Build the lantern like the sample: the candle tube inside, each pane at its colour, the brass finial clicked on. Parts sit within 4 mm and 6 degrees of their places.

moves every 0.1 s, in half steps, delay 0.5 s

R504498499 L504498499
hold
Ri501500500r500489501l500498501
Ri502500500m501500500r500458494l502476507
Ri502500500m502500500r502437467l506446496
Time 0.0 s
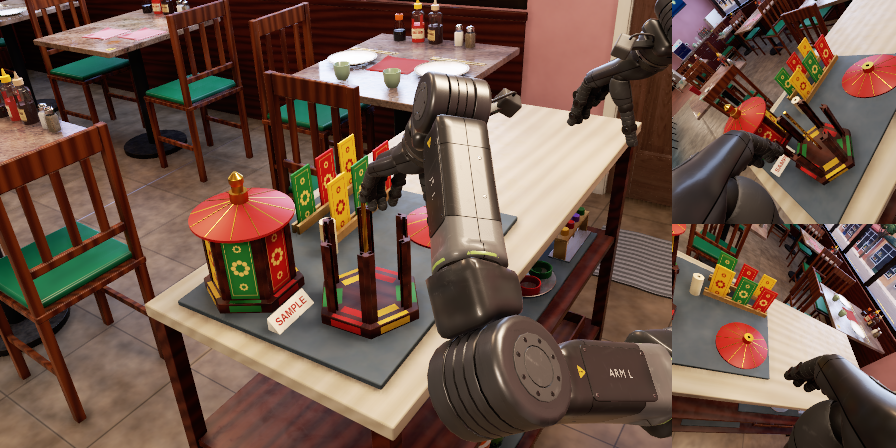C531 R602610497500600500451500587096t515488623i521606624m504606625r487607622l472604602e686585501 L519614444500600500549500413096t515512623i521394624m504394625r487393622l472396602e531605354

Rm502500500r503451448l507440468
Rl505463455
Rl501490466
hold
Rr500500498l500502495
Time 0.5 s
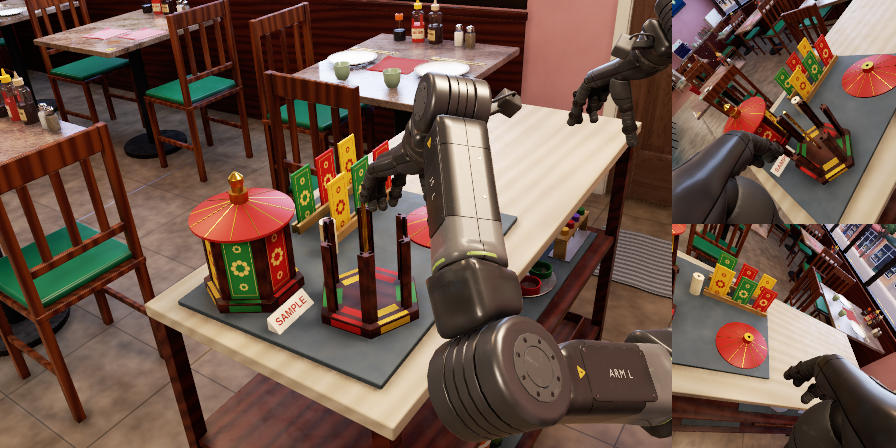C531 R602610497500600500451500587096t515488623i523605624m505606625r487575619l473588608e686585501 L519614443500600500549500413096t515512623i521394624m504394625r487393622l472396602e531605354

R503490497r500501496l501501497e493502504 L503488497e505490496
R504472494501500502500r500501496e487498511 L504472494501500502500e514466487
R506454494503500501500r500500498l500500499e482488510 L506452494503500501500e521440482
R507444496r500500499e483478506 L507442496e524424483
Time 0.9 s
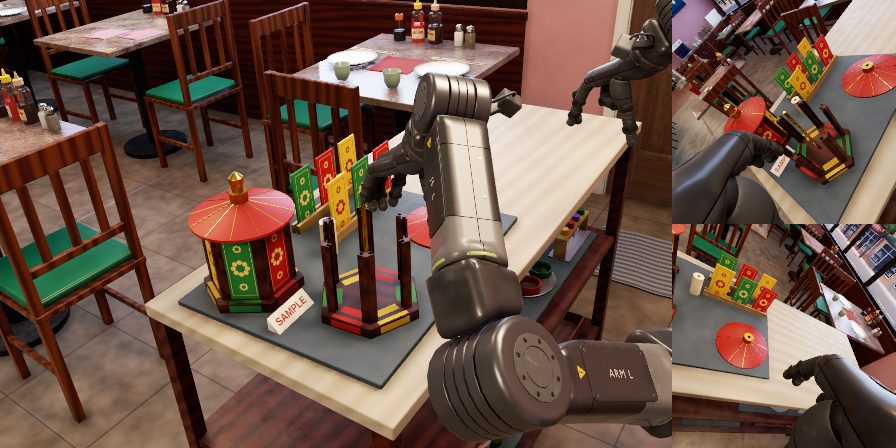C531 R602610497500600500451500587096t515488623i523606624m506606625r490539571l479538566e686585501 L519614443500600500549500413096t515512623i521394624m504394625r487393622l472396602e531605354

R506448498500500500500e484476503 L504446499e520426489
R501460504e489478504 L501460504e515432493
R498478507e489488506 L498476507498500501500e509450495
R498496507497500499500e490500508 L498494507e504476499
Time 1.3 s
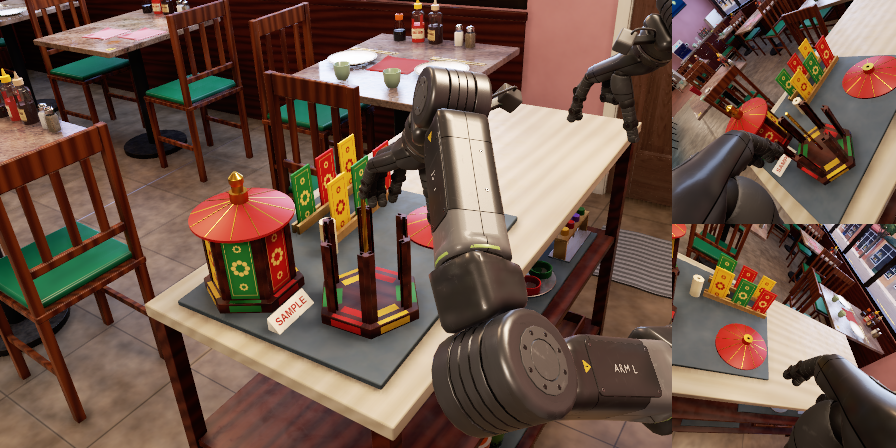C531 R602607497500600500451500587096t515488623i523606624m506606625r490540567l479539560e685585502 L519611443500600500549500413096t515512623i521394624m504394625r487393622l472396602e532603354

hold
hold
hold
hold
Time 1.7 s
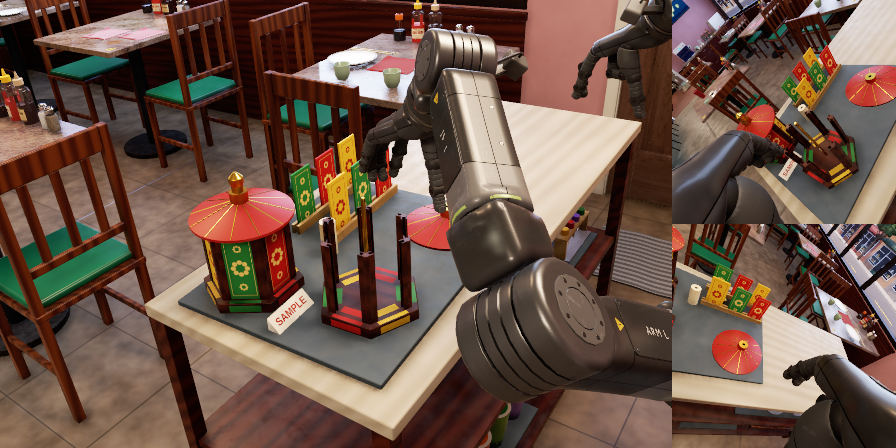C531 R603597497500600501451499587096t515488623i523606624m506606625r490540566l479539560e683581503 L520601443500600501549501413096t515512623i521394624m504394625r487393622l472396602e536588351

R504496499
B501500505
B504499514
B508499525
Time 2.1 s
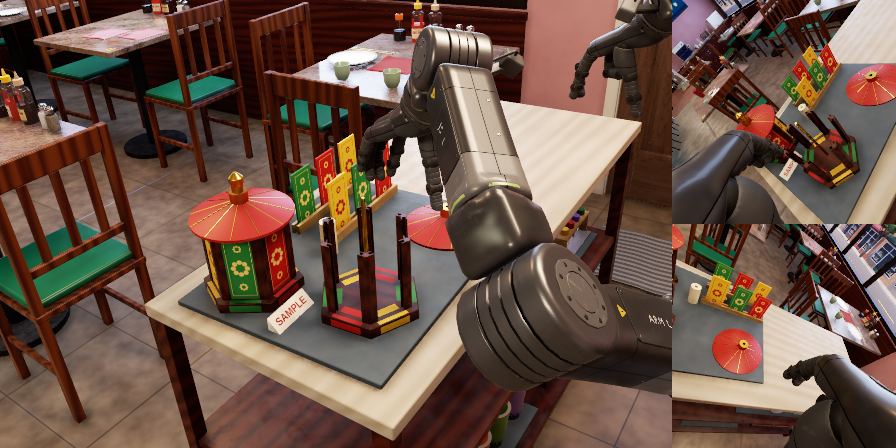C531 R602598497500600499451501587096t515488623i523606624m506606625r490540566l479539560e682581504 L519602444500600500549500413096t515512623i521394624m504394625r487393622l472396602e536585351

B511498535
B514498545
B517498554
B520498562
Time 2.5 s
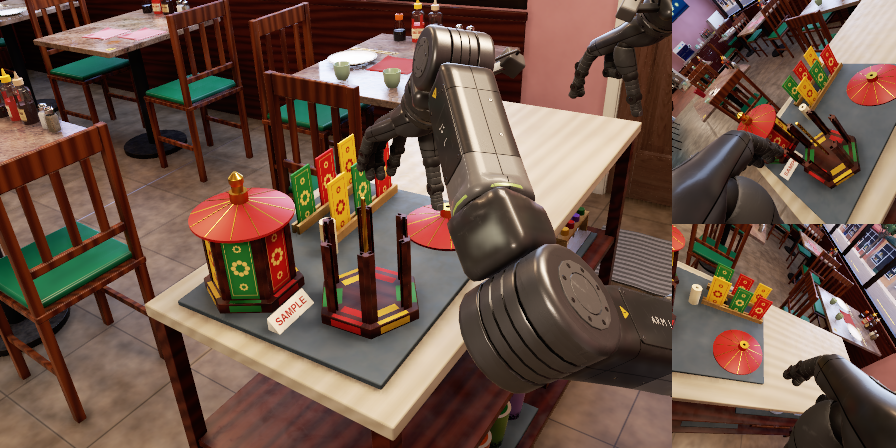C531 R602597497500600500451500587096t515488623i523606624m506606625r490540566l479539560e681581504 L519602442500600500550500413096t515512623i521394624m504394625r487393622l472396602e537585350

B521497568
B523497574
B525497580
B525497581
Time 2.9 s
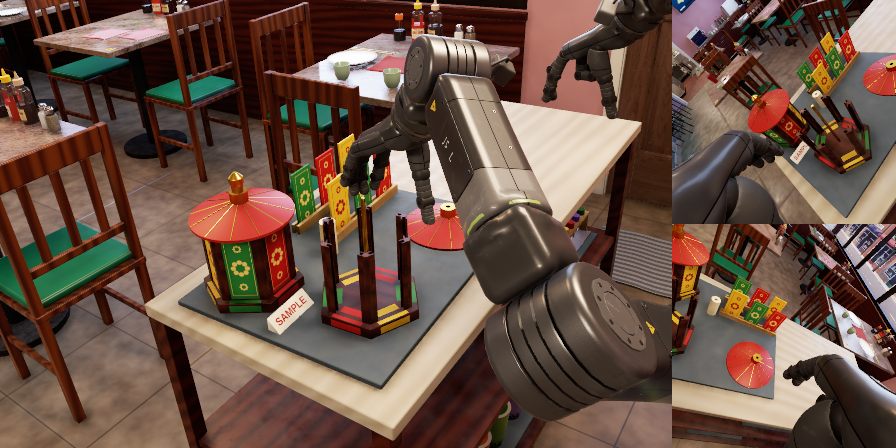C531 R589597495500600500441500581096t515488623i523606624m506606625r490540566l479539560e669581510 L513602432500600500559500419096t515512623i521394624m504394625r487393622l472396602e540585344

B525498582
B525498581
B525497580
B524497577
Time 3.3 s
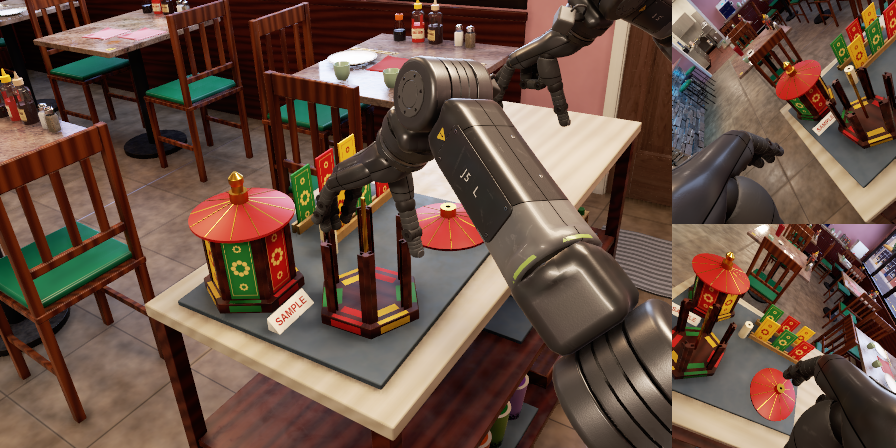C531 R567597489500600500426500567096t515488623i523606624m506606625r490540566l479539560e644581520 L506601411500600500574500433096t515512623i521394624m504394625r487393622l472396602e550585331

L505496503500500500500 B523497573
B520498565
B518498558
B516498550
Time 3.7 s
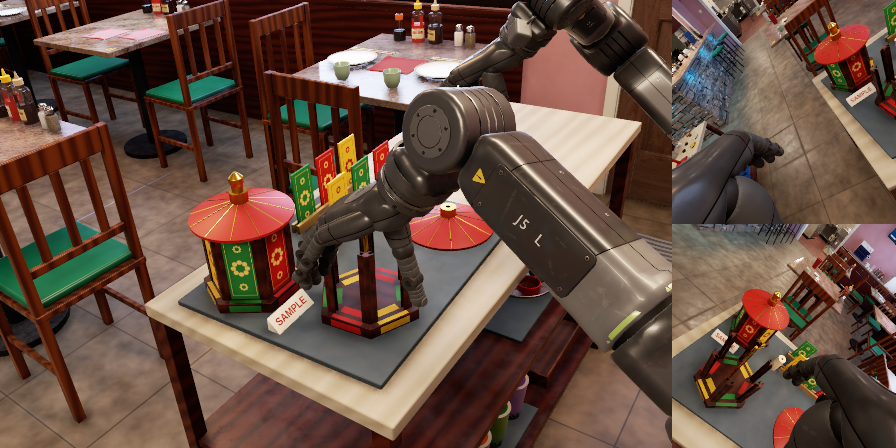C531 R546597478501600500413501550096t515488623i523606624m506606625r490540566l479539560e611581524 L503602389500600500587500450096t515512623i521394624m504394625r487393622l472396602e565585318

B513498540
B509499530
B506499519
B502499509
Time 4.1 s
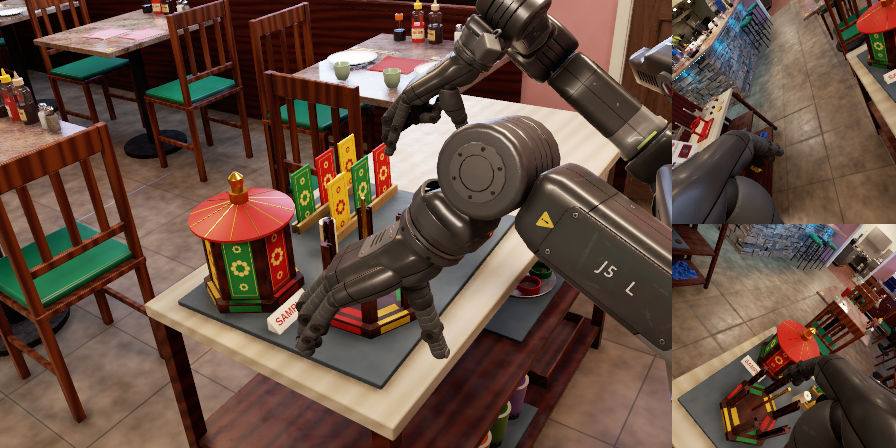C531 R526597461501600500404501529096t515488623i523606624m506606625r490540566l479539560e582581521 L505602364500600500596500472096t515512623i521394624m504394625r487393622l472396602e580585310

hold
L503498503
hold
hold
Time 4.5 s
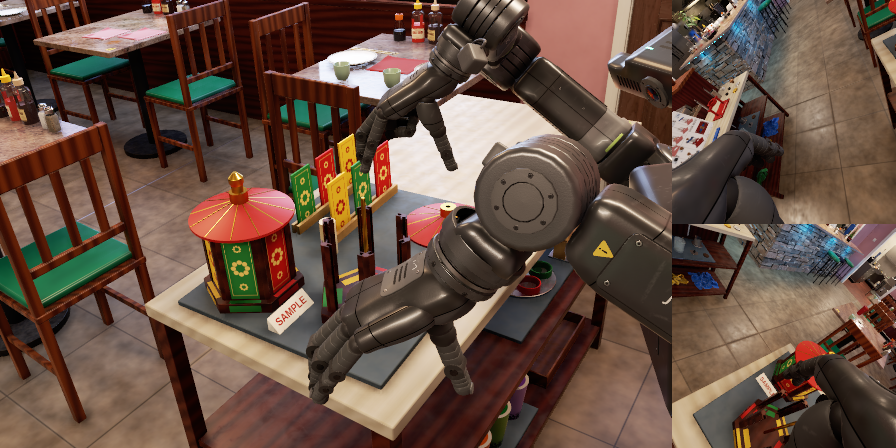C531 R518597451501600500402501518096t515488623i523606624m506606625r490540566l479539560e565581516 L508602352500600500598500482096t515512623i521394624m504394625r487393622l472396602e590585307

hold
hold
hold
hold
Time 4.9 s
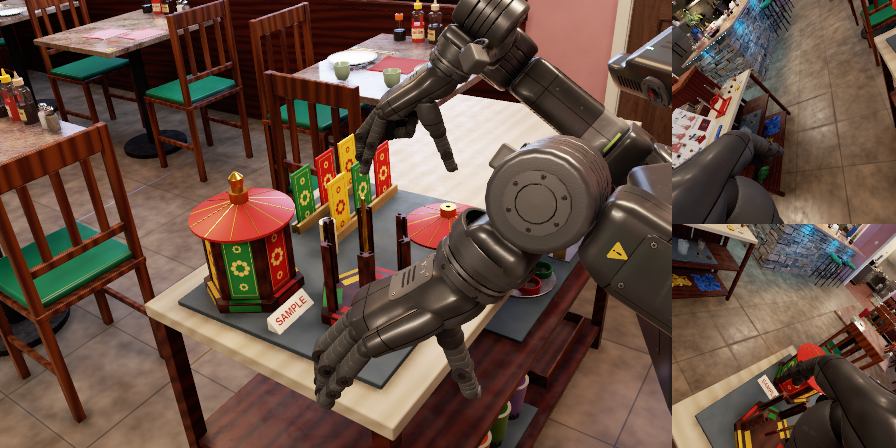C531 R519597450500600500401500517096t515488623i523606624m506606625r490540566l479539560e563581516 L509601352500600500599500483096t515512623i521394624m504394625r487393622l472396602e591585307

R503498501
R502502499497498499500
R503504495492498496500
R505508490489496493500e499504504
R505510484485494492500e503502508
R507512478480494490500e501504510
R508512474475494487500e499508511
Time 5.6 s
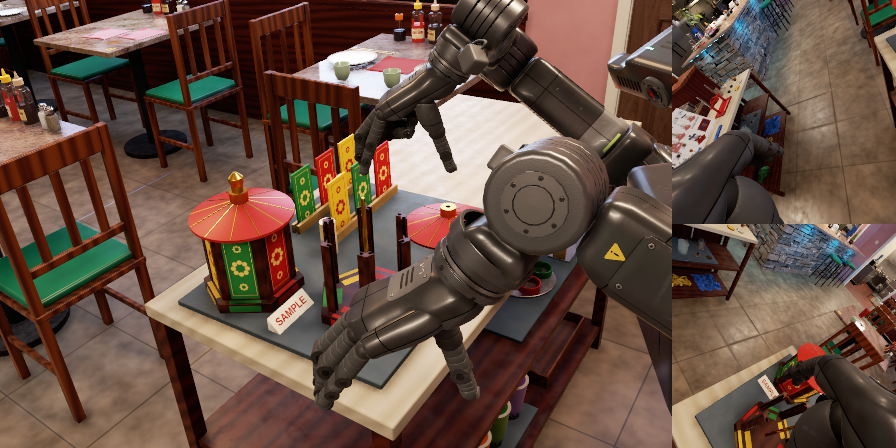C531 R518597450501600500401501517096t515488623i523606624m506606625r490540566l479539560e563581516 L508602352500600500599500483096t515512623i521394624m504394625r487393622l472396602e591585307

R511514471471492484500e498512513
R514514466466492482500e497516516
R516508461461492479500e499514517
R519504458456494477500e500514519
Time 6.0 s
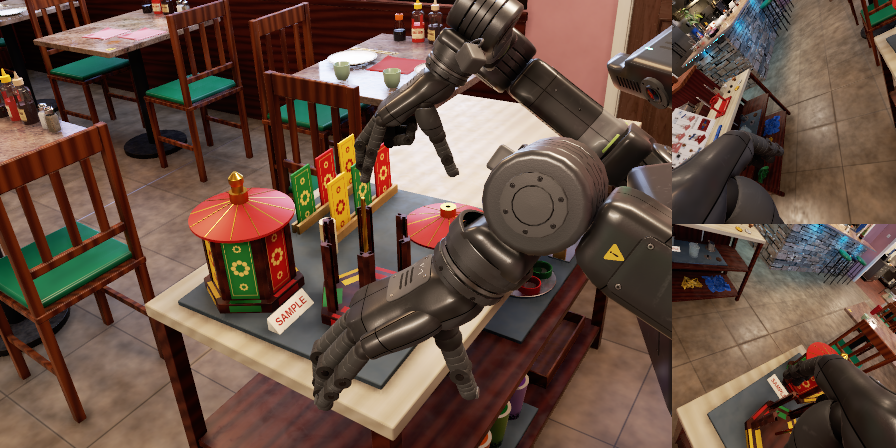C531 R519599447504600494401505514096t515488623i523606624m506606625r490540566l479539560e563582517 L508602352500600500599500483096t515512623i521394624m504394625r487393622l472396602e591585307

R521496457451496474500e501516523
R523488454447498469500e500520523
R521478455442500465500e500522523
R517466458437504462500e503522527
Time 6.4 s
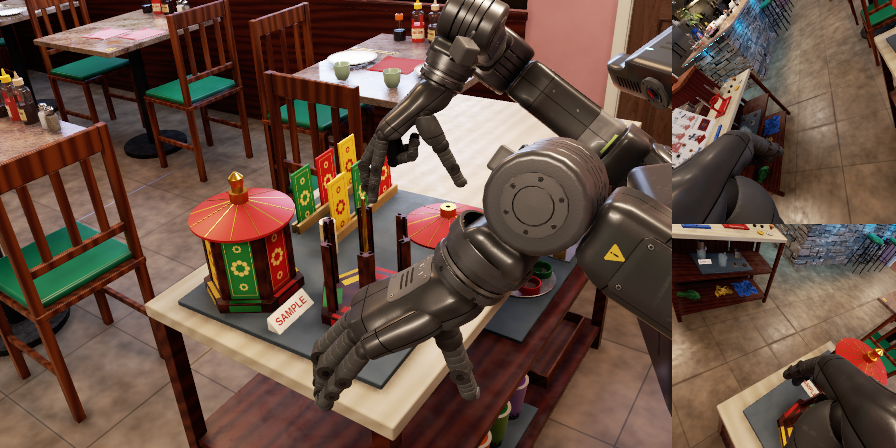C531 R521602441515596476402517507096t515488623i523606624m506606625r490540566l479539560e563584519 L508602352500600500599500483096t515512623i521394624m504394625r487393622l472396602e591585307

R511452465431508460500e504526530
R503440472428512455500e505528532
R488428483426516451500e503528528
R473418496423522446500e507528532
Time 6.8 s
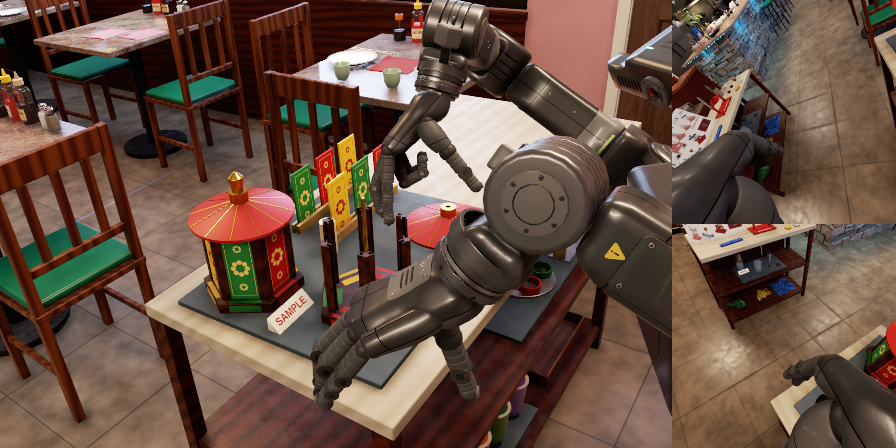C531 R525601431531580448406534496096t515488623i523606624m506606625r490540566l479539560e563587523 L508602352500600500599500483096t515512623i521394624m504394625r487393622l472396602e591585307

R455412515421528442500e507534533
R434412535418532439500e509532533
R412418559417536435500e509536533
R391432583417542431500e514534535
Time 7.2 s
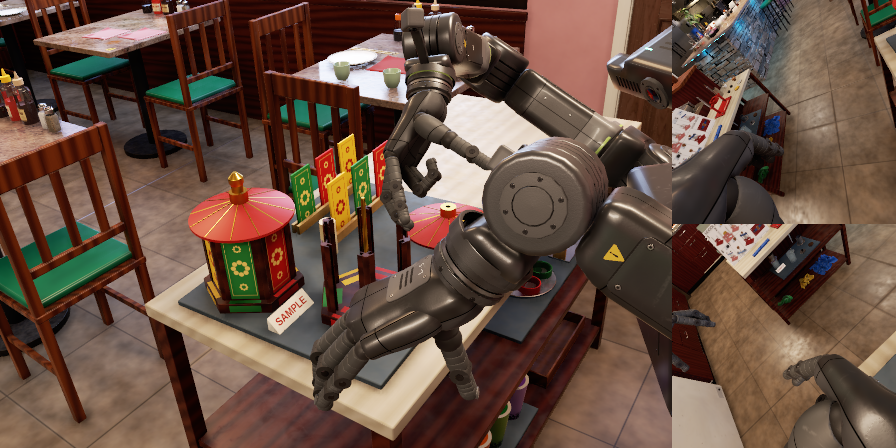C531 R527592421544540419417552481096t515488623i523606624m506606625r490540566l479539560e563591529 L508602352500600500599500483096t515512623i521394624m504394625r487393622l472396602e591585307

R376452608418546426500e515530533
R363482631419550422500e518534534
R357516652422554419500
R357556671423558416500
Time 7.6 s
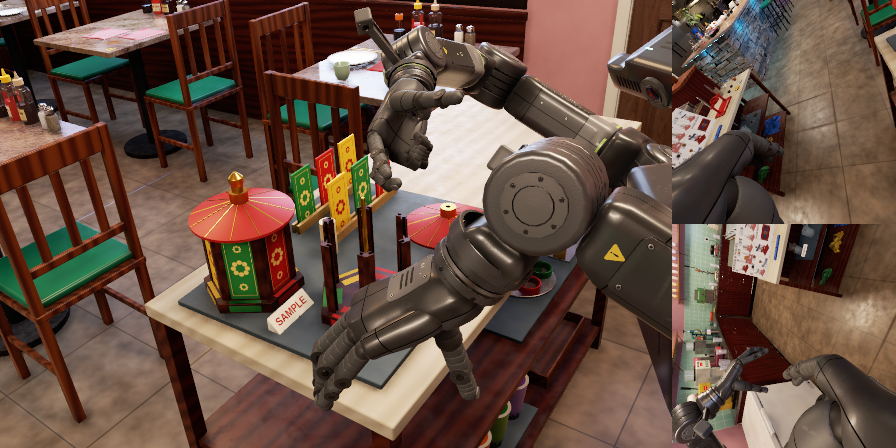C531 R519573422532478408434565462096t515488623i523606624m506606625r490540566l479539560e565597535 L508602352500600500599500483096t515512623i521394624m504394625r487393622l472396602e591586307

R373584678425562416500e521532531
R401594662429560421500e510524518
R434572622434556431500e501508504
R462534581439550445500e487490486
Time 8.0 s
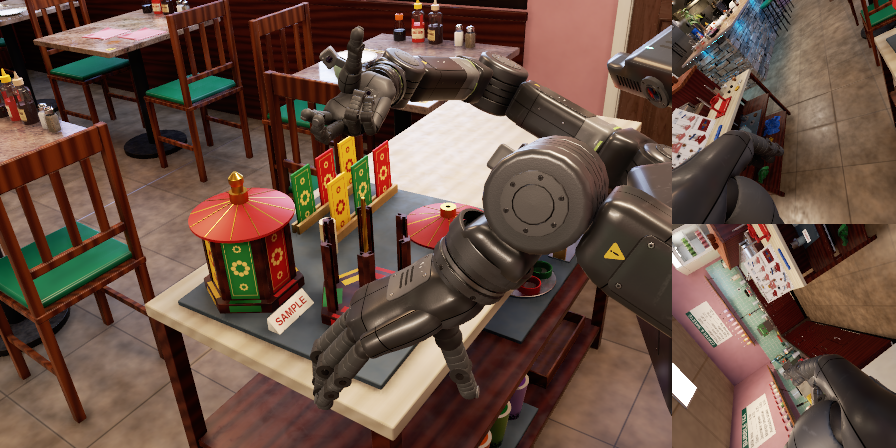C531 R497562439490431428449566444096t515488623i523606624m506606625r490540566l479539560e568603541 L508602352500600500599500483096t515512623i521394624m504394625r487393622l472396602e591585307

R484512548442546454500
R500512536442546459500
R513518532444546460500
R525526530444546460500
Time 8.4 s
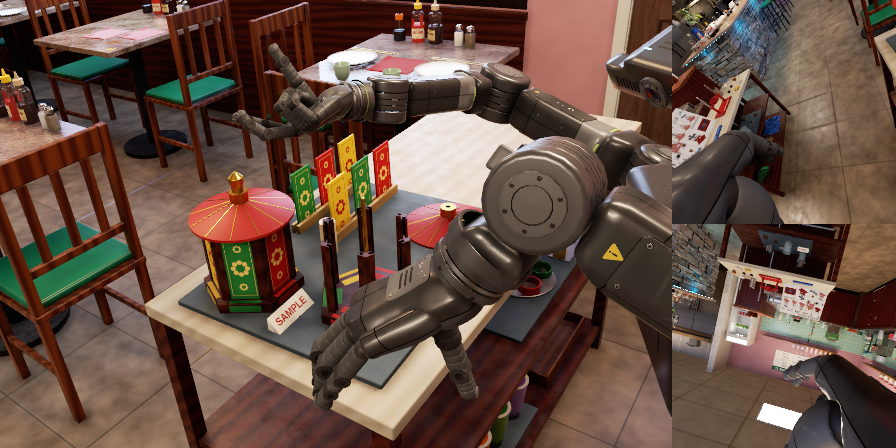C531 R466576478426433490459556428096t515488623i523606624m506606625r490540566l479539560e571610547 L508602352500600500599500483096t515512623i521394624m504394625r487393622l472396602e591586307

R537534534440550459500
R539540542430552462500e491478480
R537538553423556471500e501478489
R532532557422556482500e509474497
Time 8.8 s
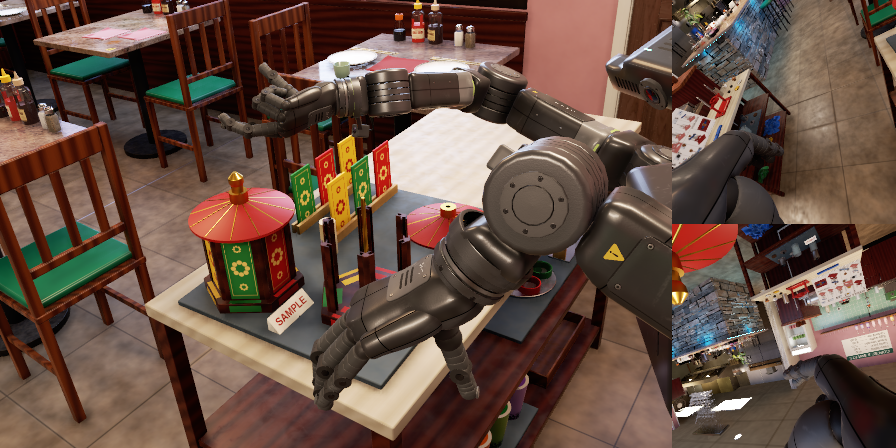C531 R460583493413467538451540422096t515488623i523606624m506606625r490540566l479539560e568608543 L508602352500600500599500483096t515512623i521394624m504394625r487393622l472396602e591586307

R531528553425558490500e510478499
R531522549428558493500e513476500
R534518543433558495500e512474498
R535512541438560498500e512476498
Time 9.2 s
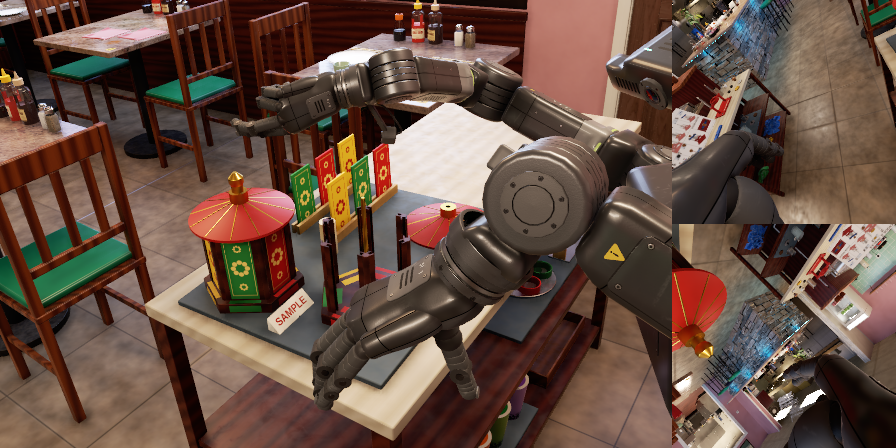C531 R466592500428511568435524428096t515488623i523606624m506606625r490540566l479539560e565604538 L508602352500600500599500483096t515512623i521394624m504394625r487393622l472396602e591586307

R535508535441560501500e509478497
R536506530444560502500e510482499
R533504529448558503500e512478498
R532500527453556505500e513480500
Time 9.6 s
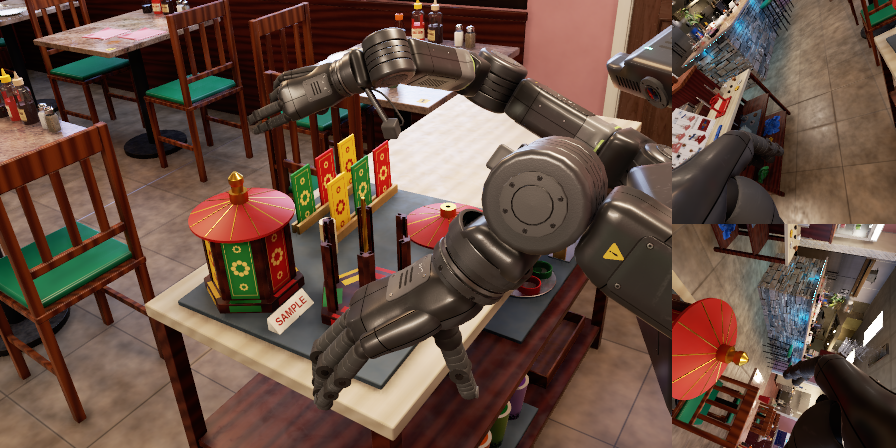C531 R473600510459554573412498452096t515488623i523606624m506606625r490540566l479539560e566599538 L508602352500600500599500483096t515512623i521394624m504394625r487393622l472396602e591585307

R531496523458554506500e510482499
R530496521462552507500e510484499
R530496519466550505500e510486499
R527494518470546504500e508486497
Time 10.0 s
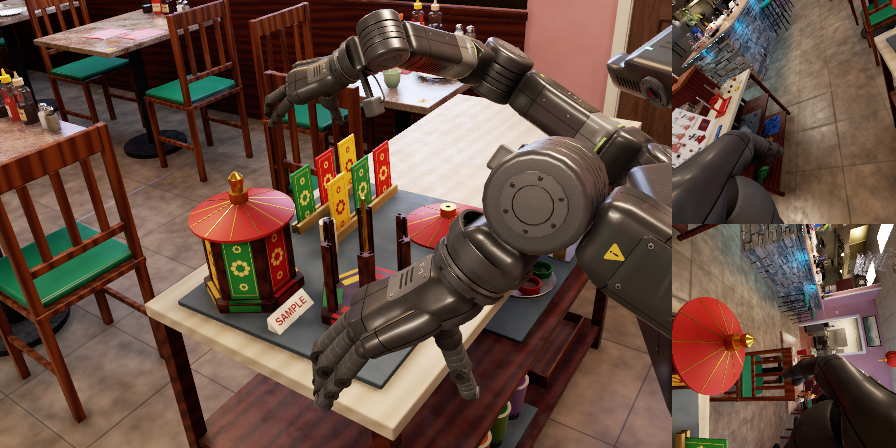C531 R481604516485581556401486493096t515488623i523606624m506606625r490540566l479539560e569595538 L508602352500600500599500483096t515512623i521394624m504394625r487393622l472396602e591585307

R525492517474542505500e508484497
R523492513479538505500e506488498
R522492514480536505500e506490498
R518492511482532504500e506492498
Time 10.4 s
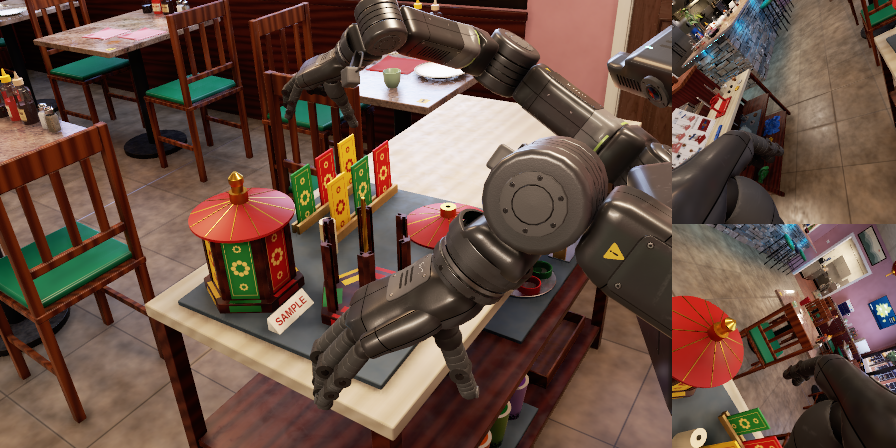C531 R487604520498594533407486533096t515488623i523606624m506606625r490540566l479539560e571592538 L508602352500600500599500483096t515512623i521394624m504394625r487393622l472396602e591585307

R517492511484528503500e506490498
R515494508488524502500
R513494508491518503500
R510496505494514502500
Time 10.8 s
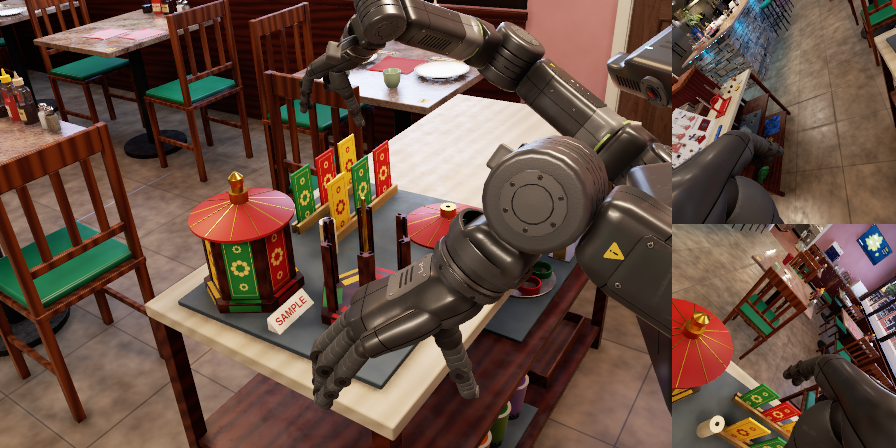C531 R492604522502599515421492561096t515488623i523606624m506606625r490540566l479539560e573589538 L508602352500600500599500483096t515512623i521394624m504394625r487393622l472396602e591585307

R508496506496510501500
hold
R503498503498502501500
R503498501
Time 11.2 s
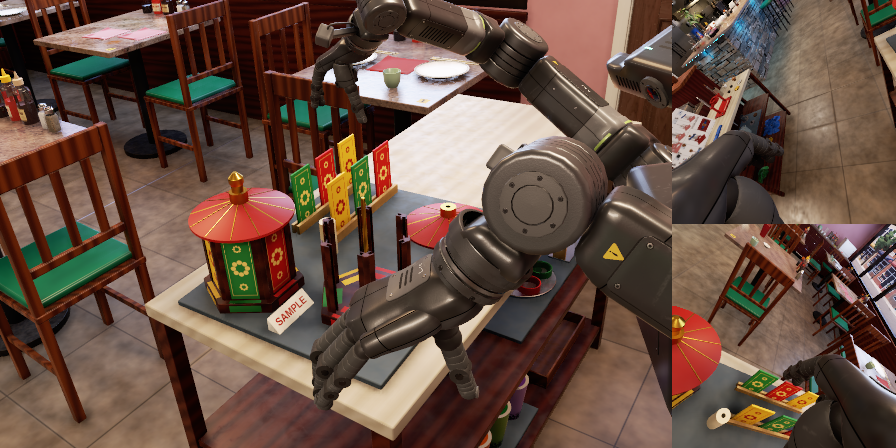C531 R495603524501600504435498576096t515488623i523606624m506606625r490540566l479539560e574588537 L508602352500600500599500483096t515512623i521394624m504394625r487393622l472396602e591585307

hold
hold
hold
hold
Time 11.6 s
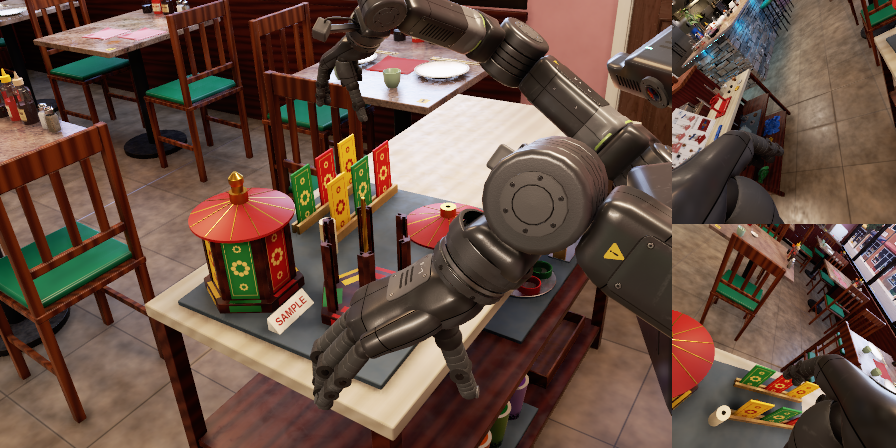C531 R496602524500600501441500581096t515488623i523606624m506606625r490540566l479539560e574587537 L508602352500600500599500483096t515512623i521394624m504394625r487393622l472396602e591585307

R504496501
hold
R505496503
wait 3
R503484501498492501500t500504501i500493501m500496500
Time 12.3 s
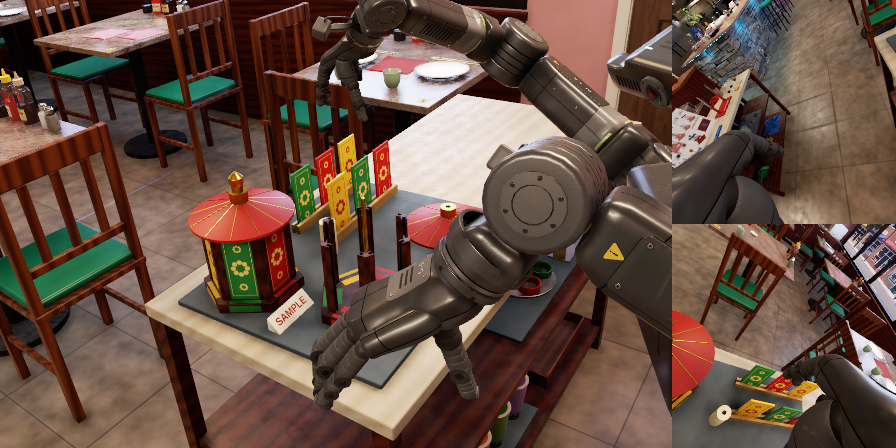C531 R496602524500600500441500581096t515488623i523606624m506606625r490540566l479539560e574588538 L508602352500600500599500483096t515512623i521394624m504394625r487393622l472396602e591585307

R501474502494482502500t500509501i500488501m500491500
R499472504492472503500t500511501i500486501m500488500
R496484508491466503500t500513500i501488500m500488500
R493506511491462503500t500512500i500489500m500488500
R490528514491462503500t500512500i500489500m500488500e518528534
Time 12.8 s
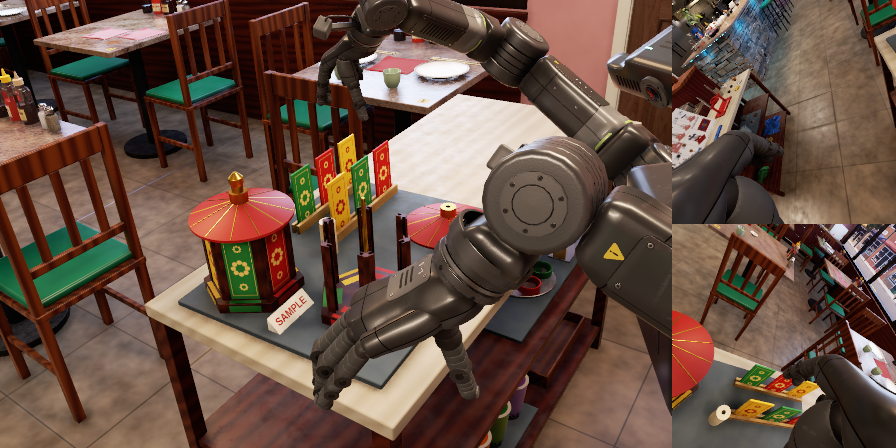C531 R496602524500600500441500581096t515488623i523606624m506606625r490540566l479539560e574587538 L508602352500600500599500483096t515512623i521394624m504394625r487393622l472396602e591585307

R487552513491462503500t500512500i500496500m500488500
R486564515489464504500t500505500i500495500m500495500
R486572513489464504500t500503500m500495500
R486572515489464504500t500502500i500498500
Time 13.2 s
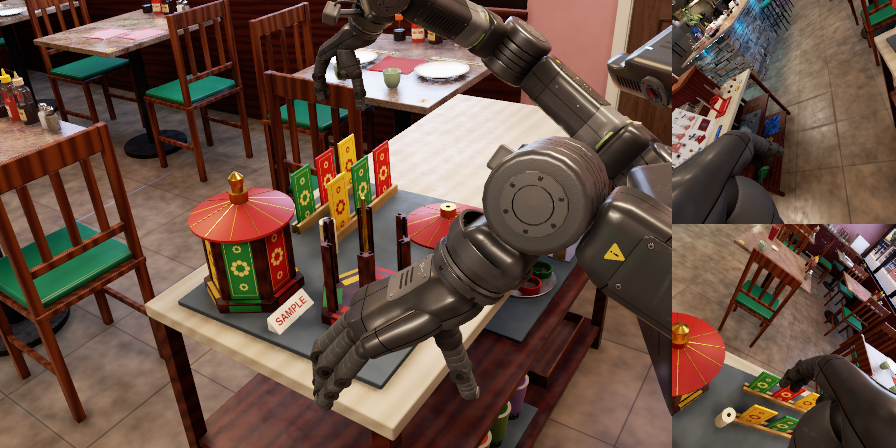C531 R496598524499600497431502572080t515498624i523591626m506595625r490540566l479539560e576588539 L508602352500600500599500483096t515512623i521394624m504394625r487393622l472396602e591585307

R486572513491464503500t501519497i499491499m500490498r500500498l500500498
R484574514491462503500t500501500i500499500m500499500r499500500l501500500
R483574512489462504500t500497500m500502500r500500501
R484572514489464504500t499492501r500500501l500500501e506542517
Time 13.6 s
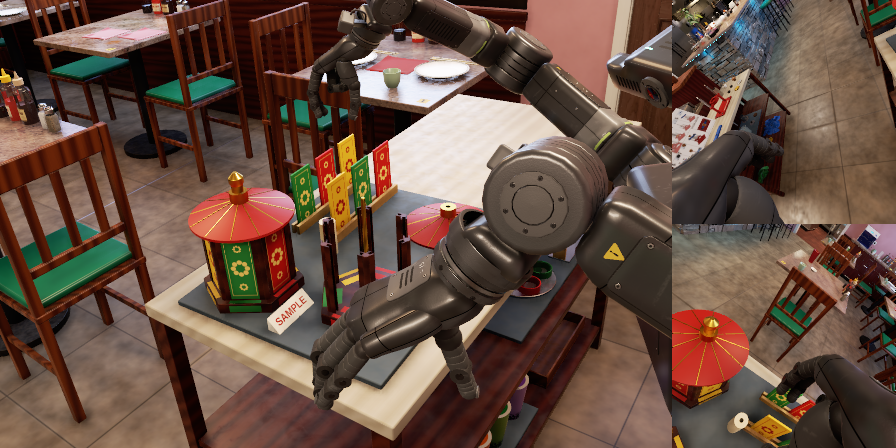C531 R493607527499599489413505550051t515514624i524580626m506580625r490540566l479539560e579595546 L508602352500600500599500483096t515512623i521394624m504394625r487393622l472396602e591586307

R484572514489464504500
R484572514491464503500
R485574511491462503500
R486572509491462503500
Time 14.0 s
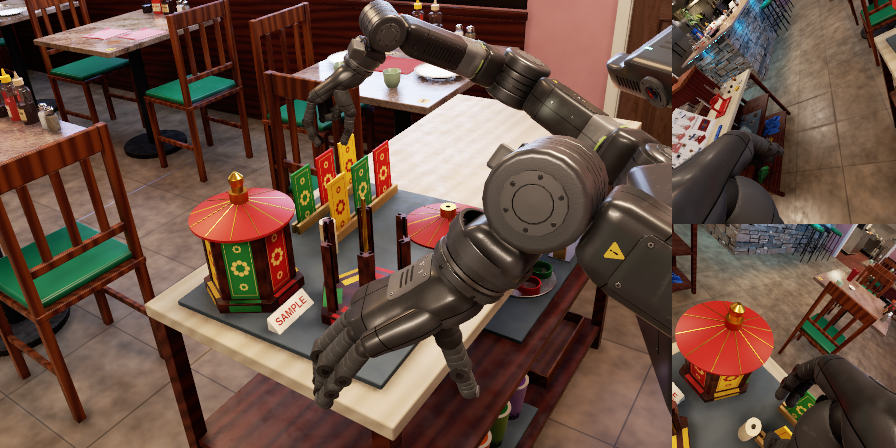C531 R490619529500599483405506530035t516524623i523574625m506573624r490540565l479539559e581606552 L508602352500600500599500483096t515512623i521394624m504394625r487393622l472396602e591586307

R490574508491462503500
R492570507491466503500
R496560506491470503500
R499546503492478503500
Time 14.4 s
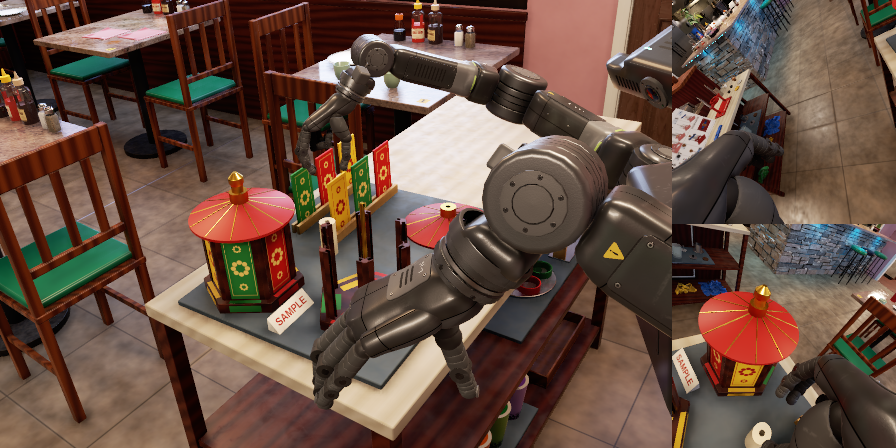C531 R486636532504597476400505501045t515516624i523577626m506577625r490540566l479539560e581615555 L508602352500600500599500483096t515512623i521394624m504394625r487393622l472396602e591586307

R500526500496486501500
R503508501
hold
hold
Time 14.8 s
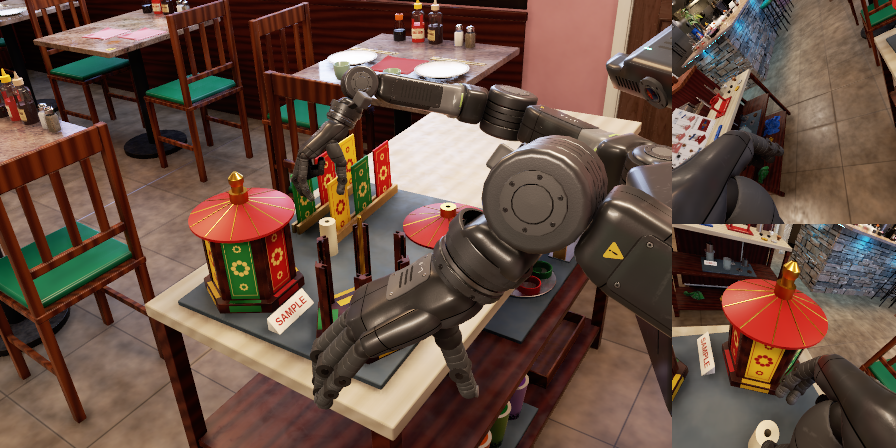C531 R484651533509595471403502476046t515516624i523577626m506577625r490540566l478539560e577623554 L508602352500600500599500483096t515512623i521394624m504394625r487393622l472396602e591586307

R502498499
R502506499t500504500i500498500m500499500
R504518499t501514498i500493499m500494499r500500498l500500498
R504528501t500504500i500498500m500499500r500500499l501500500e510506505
